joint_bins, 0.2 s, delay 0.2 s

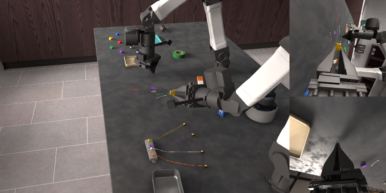R joints 4 18 108 54 89 -46, 365 -306 16, 0 1 -100, -77 64 1, 2. L joints 53 -2 156 -40 80 -108, 312 -19 88, 40 -83 -40, -4 -45 89, 16. Camera 459 740 599, -5 -82 -57, -100 5 1

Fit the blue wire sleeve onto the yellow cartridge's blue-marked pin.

132 138 99 152 98 147 0 128 128 128 128 128 128 44
